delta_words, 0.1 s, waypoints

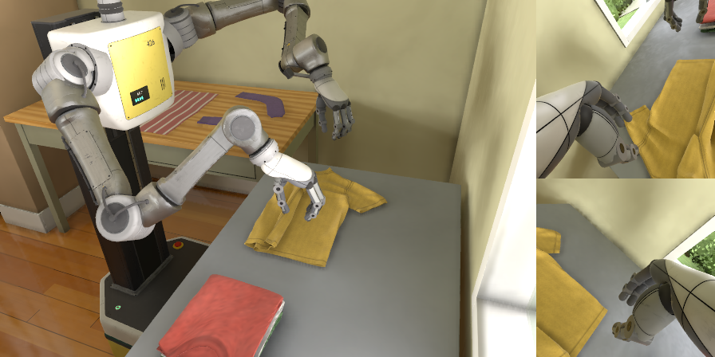R 36 543 747, 0 100 0, 98 0 -22, 36, tips 14 24 134, 25 77 135, 7 77 135, -11 77 131. L 151 514 1074, -1 100 0, -56 0 83, 37, tips 14 -24 134, 25 -77 135, 7 -77 135, -12 -78 131. Base. Camera 700, -3 53 85, 100 5 0

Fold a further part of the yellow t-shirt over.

R right 25 down 40 away 5 cw 4 close 4t500502500i500498499m500499500r500499500 L right 70 down 30 near 50 ccw 10 tipright 1 close 3t500498500i500502500m500502500r500502500 B500500500
